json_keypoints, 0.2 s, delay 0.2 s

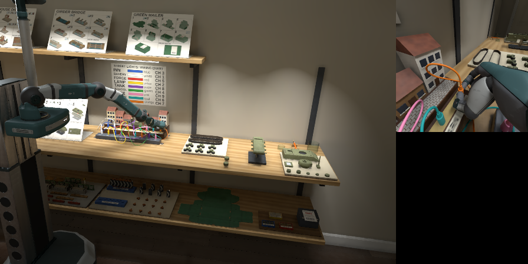R 558 643 63, -9 65 -75, 99 16 2, 2, tips 18 34 107, 18 57 108, 7 45 63. Base. Camera 1104 -1371 822, -13 93 -35, 99 15 4
{"arm": {"points": [568.8, 564.6, 152.9, 547.4, 641.2, 62.4, 569.0, 644.7, 62.8], "thumb": [17.8, 33.9, 106.7], "index": [18.4, 56.6, 108.3], "middle": [6.8, 45.0, 63.0]}, "base": [0.0, 0.0, 0.000]}

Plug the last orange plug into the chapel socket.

{"arm": {"points": [571.6, 583.0, 151.5, 550.2, 659.6, 61.1, 570.2, 663.0, 61.5], "thumb": [18.8, 43.9, 100.8], "index": [20.4, 46.1, 101.9], "middle": [6.8, 44.3, 63.5]}, "base": [-0.1, 0.0, 0.000]}
